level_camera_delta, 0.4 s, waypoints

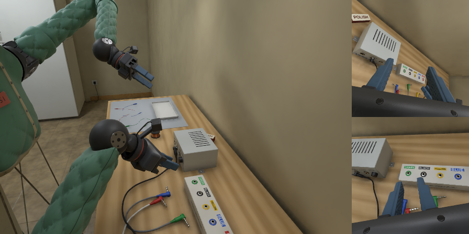R -13 392 504, 66 64 39, 52 -1 -86, 26. L -99 236 795, 82 52 -25, 18 -64 -74, 60. Camera 570, 0 44 90, 100 0 0

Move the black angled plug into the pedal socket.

R476615546493513515500 L500500501
